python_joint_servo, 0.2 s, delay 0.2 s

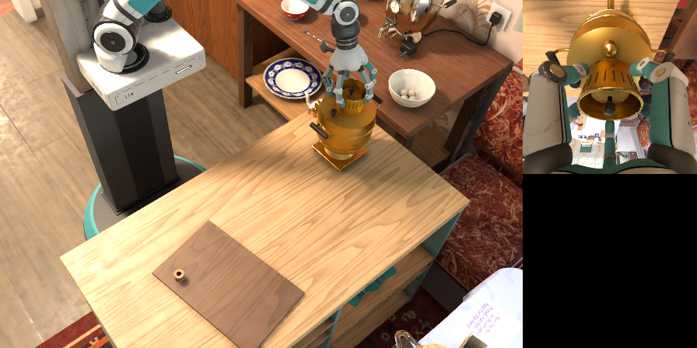R joints -51 38 83 -19 49 23, 521 472 271, 32 0 -95, 74 62 25, 102, tips 0 -59 147, 56 -18 147, 35 47 146, -35 48 147, -56 -18 146. Torso joints 711. Base. Camera 1251 -443 1373, -47 38 -80, 61 79 2
arm.servo_j([-0.881, 0.656, 1.448, -0.329, 0.857, 0.410])
arm.gripper.move(0.102)
arm.move_thumb(0.000, -0.059, 0.147)
arm.move_index(0.056, -0.018, 0.147)
arm.move_middle(0.035, 0.047, 0.146)
arm.move_ring(-0.035, 0.048, 0.147)
arm.move_little(-0.056, -0.018, 0.146)
torso.move(0.711)
base.move(0.000, 0.000, 0.000)

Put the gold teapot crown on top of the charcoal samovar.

arm.servo_j([-0.931, 0.480, 1.599, -0.469, 0.861, 0.543])
arm.gripper.move(0.103)
arm.move_thumb(0.000, -0.060, 0.147)
arm.move_index(0.056, -0.019, 0.147)
arm.move_middle(0.036, 0.048, 0.146)
arm.move_little(-0.057, -0.018, 0.146)
